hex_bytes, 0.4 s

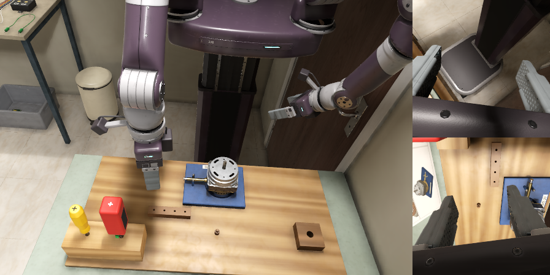R -81 526 376, 2 100 -2, -15 2 99, 62. L 289 600 699, -49 71 51, 72 -1 70, 94. Base. Camera 800, 5 73 68, 100 -7 0

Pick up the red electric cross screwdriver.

B815F97828017F4A1B46E8027FD801800800800000800800800
